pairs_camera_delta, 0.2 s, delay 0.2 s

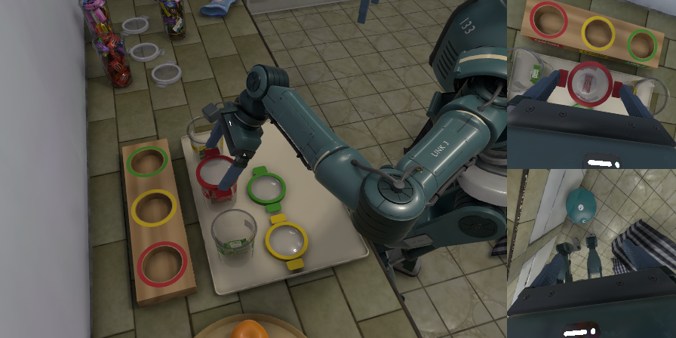R 322 -448 1123, 0 64 77, 48 -68 56, 110. L -74 -13 835, -47 67 57, -27 -73 62, 110. Base. Camera 772, 0 -64 -77

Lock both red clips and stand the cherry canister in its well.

R: position x=+0 y=+0 z=+0 | L: position x=+1 y=+13 z=+15 rotation rx=+0.0 ry=-0.3 rz=-0.4 grip=+1 | base forward=+0 left=+0 turn_left=+0.0
